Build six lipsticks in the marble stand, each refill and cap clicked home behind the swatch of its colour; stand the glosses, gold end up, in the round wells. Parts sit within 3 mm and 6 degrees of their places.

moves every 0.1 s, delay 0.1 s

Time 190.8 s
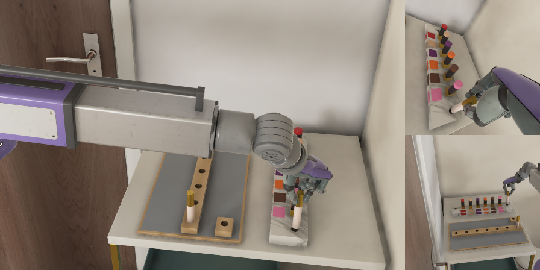C534 R551669450500600500580500560008t515536622i523560622m506559623r492528565l483531557e506617433

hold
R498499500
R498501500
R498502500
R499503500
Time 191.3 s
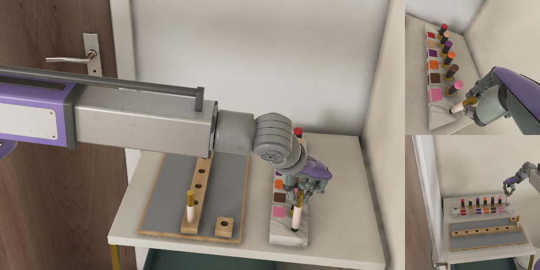C534 R551669450500600500580500560008t515536622i523560622m505559623r492528565l483531557e506617433

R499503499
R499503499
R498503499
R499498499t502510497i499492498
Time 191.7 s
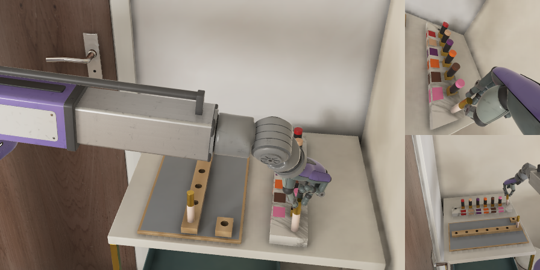C534 R551671450500600500580500560007t514536622i523561623m505556622r492528565l483531557e506619433

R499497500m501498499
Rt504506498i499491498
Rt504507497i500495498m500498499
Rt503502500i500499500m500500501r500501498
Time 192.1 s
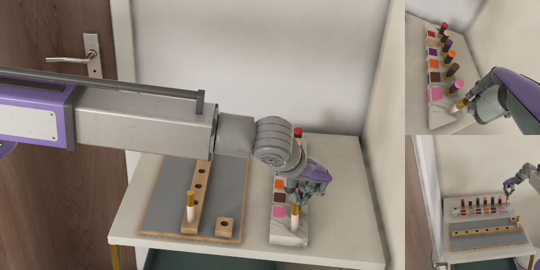C534 R551671450500600500580500560000t512543620i523557622m506553621r492528565l483531557e506618433

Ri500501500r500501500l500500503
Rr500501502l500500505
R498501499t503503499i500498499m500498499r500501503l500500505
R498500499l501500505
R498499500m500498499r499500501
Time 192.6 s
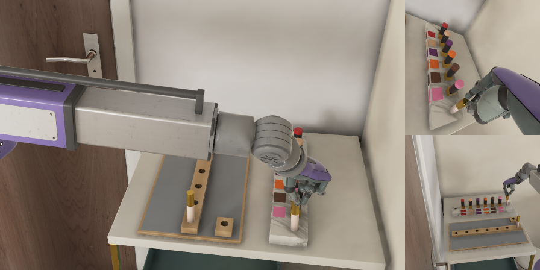C534 R551671450500600500580500560000t513543620i523558622m506554622r492529567l483531559e506618433

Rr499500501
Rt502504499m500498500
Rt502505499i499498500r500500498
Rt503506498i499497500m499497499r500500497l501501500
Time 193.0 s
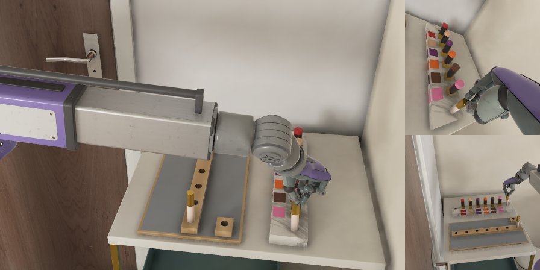C534 R551670450500600500580500560000t514543620i523557621m506553622r492530570l483531562e506618433

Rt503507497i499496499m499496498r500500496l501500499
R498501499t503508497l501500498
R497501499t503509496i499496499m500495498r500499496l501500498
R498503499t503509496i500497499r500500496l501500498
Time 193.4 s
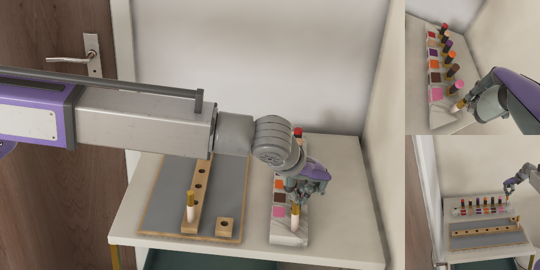C534 R550670450500600500580500560000t514544620i523554621m506553622r492530568l483531560e506618433

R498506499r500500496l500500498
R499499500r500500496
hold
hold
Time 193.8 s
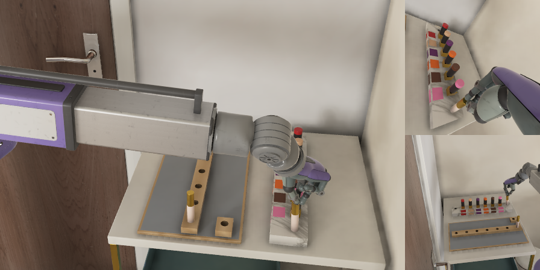C534 R550670450500600500580500560000t514544620i523555621m506553622r492529564l482531557e505618432

Rl501501500
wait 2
R498497500l500500501
R498494500t502502499i500501500m500501499r499500503l500500502
R498490500t501490501i500508501m500510500r500499507l500500508
R498487500t500483502i501513502m500514501r499501508l501500511
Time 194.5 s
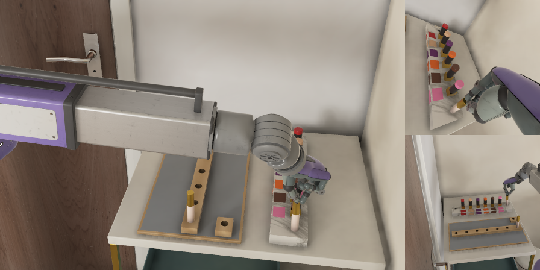C534 R550669450500600500580500560000t515545619i523554621m506553622r492529564l482531557e505617433

R495482500500499500500m500513502r500501506l500501510
R489477500500497500500i500507501m500507501r500501504
R472477502500494499500t500496501m500503500r500501503l500502505
R454481504500490500500r499501503l500501502
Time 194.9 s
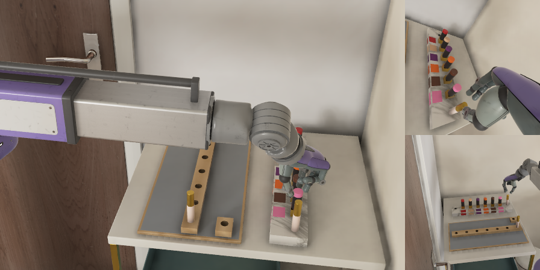C534 R549663450500600500579500562023t515529621i524567623m506567623r492530574l482531567e504611433

R441487506500488500500r499501503l500501502
R436492507500487500500
R433498508500486501500l501500501
R434504507500486501500l501500501
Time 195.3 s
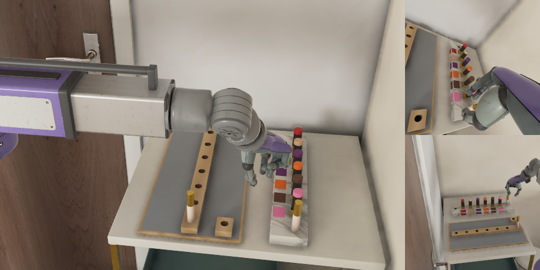C534 R527657453501600500568499573026t515527622i524568623m506568623r491531577l481532570e485607433

R437511507501487501500
R443518506501488501500
R458522504500490501500
R473524502500493501500
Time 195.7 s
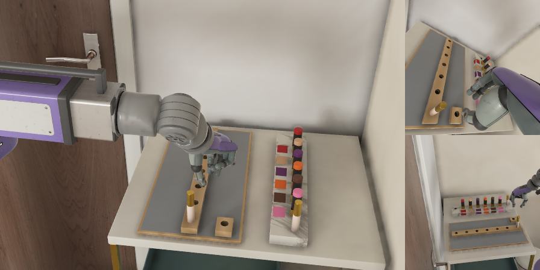C534 R501661456501600500554499584026t515527622i524568623m506568623r491531578l481532570e464610434

R488515501
R496506500500499501500
hold
hold
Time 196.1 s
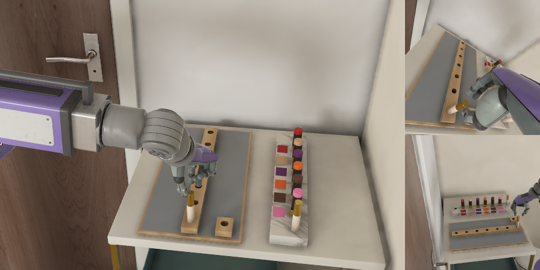C534 R495668457501600500548500588026t515527622i524568623m506568623r491531578l481532570e459615435

R499499499
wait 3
R499500499
hold
R499499499
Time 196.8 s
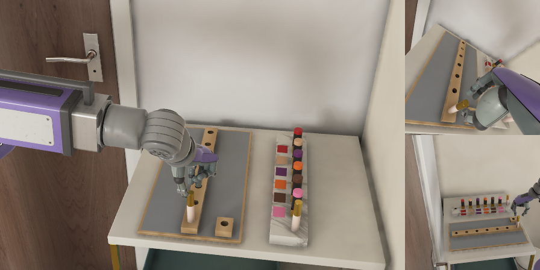C534 R495668457500600500548500588026t515527622i524568623m506568623r491531578l481532570e459615434

hold
R499499499
R499504499t500504500i500497500m500497500
R499513499t500506500i500495500m500495500
R499517499
R500516499t500505500i500495499m500495500
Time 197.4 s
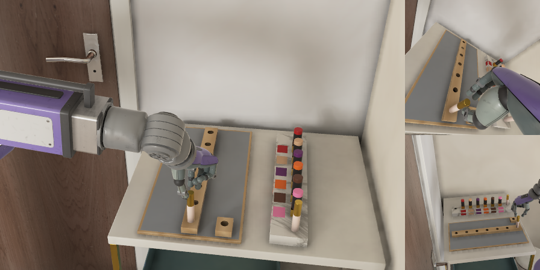C534 R494670457500600500548500588021t515530622i524566623m506566623r491531578l481532571e459617434

R500510499t500505500i500495499m500495500
R499504500m500495500
Rt500502500m500495500
Rt500503498i500502500m500499499
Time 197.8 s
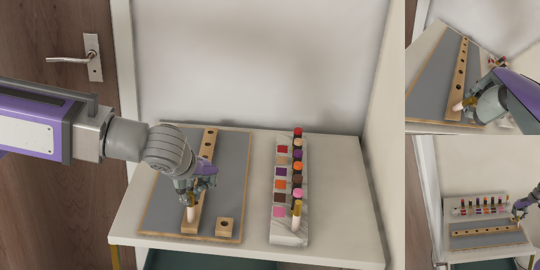C534 R495675457500600500548500588011t515535623i524561622m506560623r491531578l481532571e460621434

R499500499t501509496i499500500m500497498r500499497l501500498
Rt502514494i499497499m500495497r500499496l502499496
Rt501510497i499497500m500495498
Rt500508497i500496499r500499496l502500496
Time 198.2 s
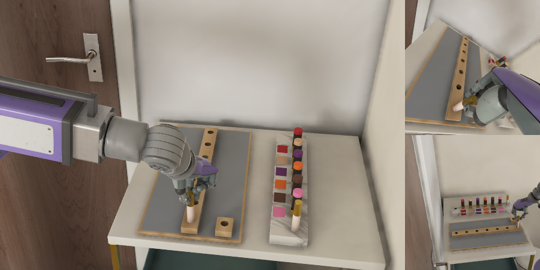C534 R494675457500600500548500588009t516537621i523562622m506560623r491531576l482532569e460621434

Rr500499496l502500496
Rr500499496
Ri499497499r500499496l501499496
R499493499r500499496l501499496
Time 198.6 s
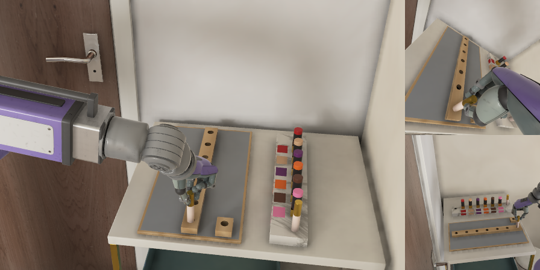C534 R494675457500600500548500588009t515537621i524561622m507560623r491530572l483531563e460621434

R499483499
R502470503500501500500m499494497r500499496l500500497
R508461509500503500500r500499496
R516458518500505500500
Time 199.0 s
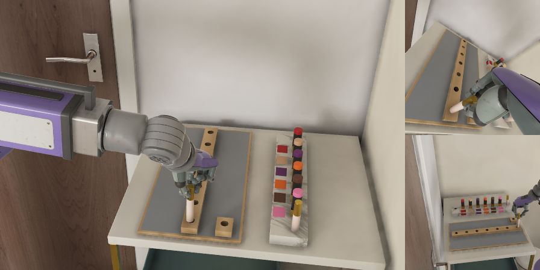C534 R495671457500600500548500588009t515537621i523561622m507560623r492529569l484530560e460616435

R525462529501506500500t500510497i499495499r500500497l500501499
R532468537501507500500t501511496m500494498
R536475541500508500500t501512496i499494499m500493498r500501497
R537481543500508499500m500493497l501500500
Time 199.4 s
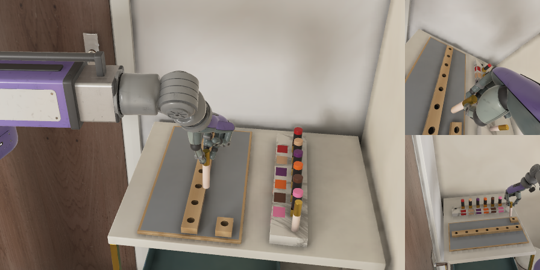C534 R505653468500600500556500583008t515537621i523561622m506560622r492528566l483531557e467604444

R538485544501509499500m500492497
R539489544501509499500t500512495r500501498
R539493545501509499500
R539496546501508499500
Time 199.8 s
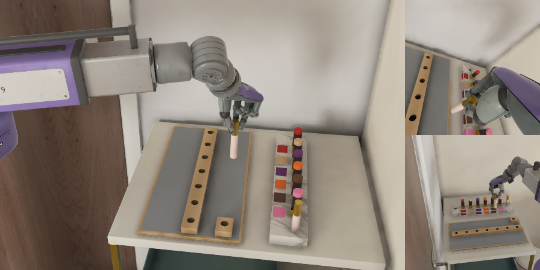C534 R519647484499600500564501577008t515537621i523561623m506559623r492528565l483531556e481598461

R540498547501508499500
R540499546500509499500
R539499545500509499500
R539499546501509499500
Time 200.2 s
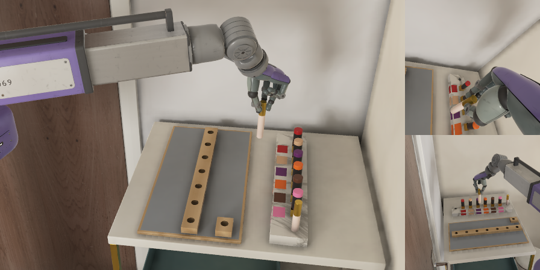C534 R538646505499600500574501567008t515537621i523561623m506559623r492529564l483531556e495597479

R539500546501509499500
R538506544500508499500
R536516541500508499500
R530529534501507499500
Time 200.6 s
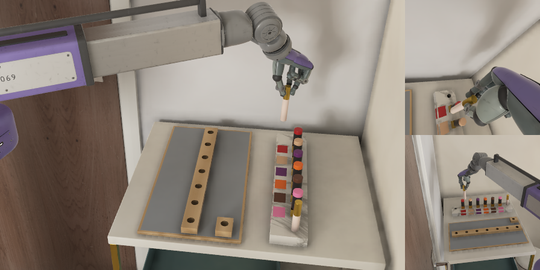C534 R555647524499600500582501558008t515537621i523561623m506559623r492529564l483531556e510597497

R521541525501507499500
R512544515500505499500
R505539506
R500526500500501499500
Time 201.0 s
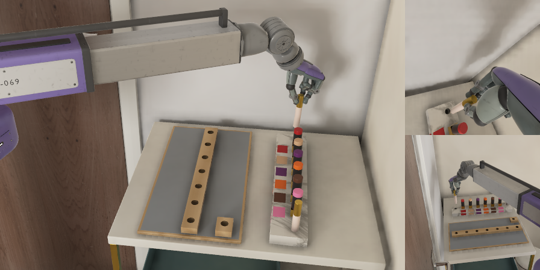C534 R565662536499600500587501550008t515537621i523561623m506559623r492529564l483531556e519610509

R498512499
hold
hold
Rt500511496
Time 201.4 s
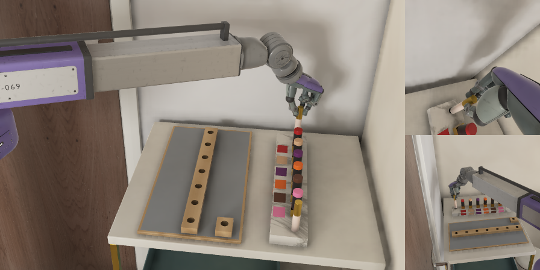C534 R565669536500600500587500549008t515537621i523561623m506559623r492529564l483531556e519617510

hold
R499499500
R500500501
R500502501
R500503500
R499503499
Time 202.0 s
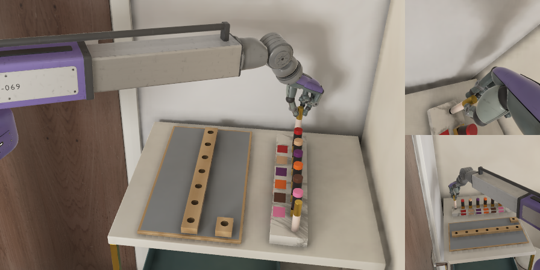C534 R565669536500600500587500549008t515537621i523561623m506559623r492529564l483531556e519617510

R499503499
R499504499
R499504499
R498503499
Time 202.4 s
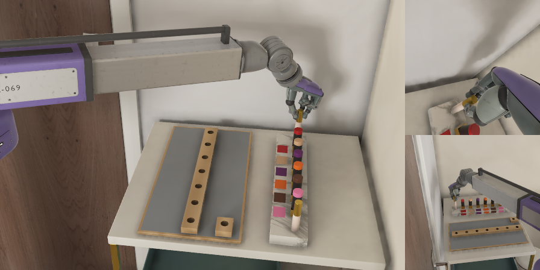C534 R565671536500600500587500549008t515537621i523561623m506559623r492529564l483531556e519619510

R498503499
R498503500
R499504500
R499504499
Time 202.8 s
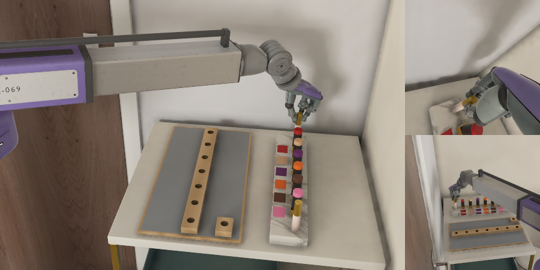C534 R565674536500600500587500549008t515537621i523561622m506559623r492529564l483531556e519621510

R498503499
R498501499
hold
hold
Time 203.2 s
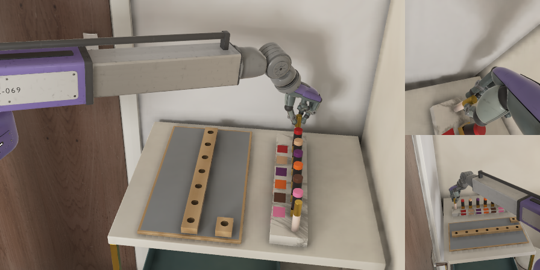C534 R565675536500600500587500549008t515537621i523561622m506559623r492529564l483531556e519622510

Rt500506498i500497499m500496498r500500499
Rt500501500i500501500m500501500r500500499l500500499
R499498500t500499500r499500500l499500500
Rm500501500r499500500l500500501
R499498499t500499500i500501501m500501500r500500501l500500501
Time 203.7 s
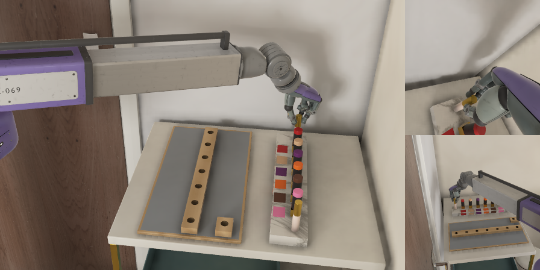C534 R565675536500600500587500549010t515536622i523562623m506561623r492529564l483531556e519622510

R499496499t500499500r501500500
R499486499t500495500i500505501m500505500
R498475499t500491500i500508500m500508500r500501505l500500506
R492463496t500489500i500510500m500510500r499501506l500500509
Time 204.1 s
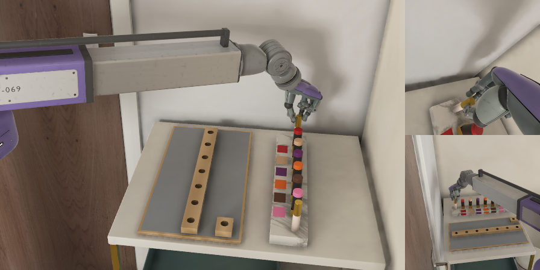C534 R565672536500600500587500549017t515533622i523565623m506564623r493529565l483531556e519621510

R483458491i500507500l500501510
R467467482t500495500m500504500r499500503l500501505
R453482475i500500499r500501503l500502504
R448493473r500501503l500501502
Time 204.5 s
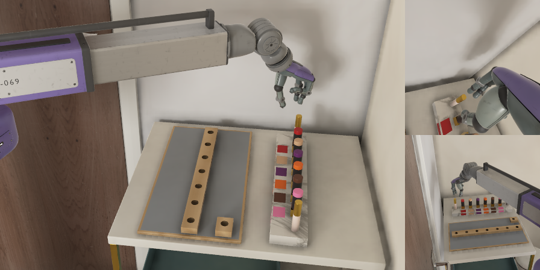C534 R555658531500600500587500549034t515523622i523573624m506572623r492530572l482531565e511608506

R450498474r500501503l500501502
R458500478r500501503l500501502
R468500483
R482500490r500500502l500500503
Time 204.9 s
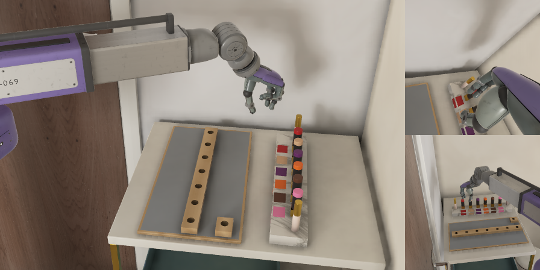C534 R538657522501600500587499549035t515523622i523572623m506573623r492531576l482532567e491607497

hold
hold
R500499500500500500500
hold
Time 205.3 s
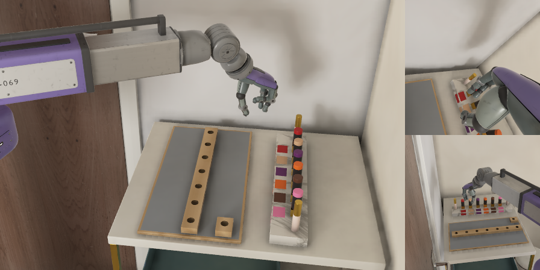C534 R534658520500600500587500549035t515523622i523572623m506573623r492531578l482532570e487607495

hold
hold
hold
hold
